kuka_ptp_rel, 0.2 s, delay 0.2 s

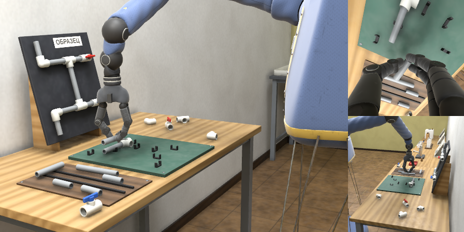R joints 111 20 -127 103 -58 13 -18, 755 -67 95, 0 0 -100, -99 -14 0, 7, tips 0 -17 176, 15 8 176, -15 17 178. Torso joints 759. Base. Camera 130 1412 514, 26 -94 -22, -96 -26 -1

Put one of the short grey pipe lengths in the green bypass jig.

PTP_REL {A1 0.86, A2 3.80, A3 -1.86, A4 0.57, A5 -0.31, A6 -0.22, A7 -5.12}
GRIP(0.0)
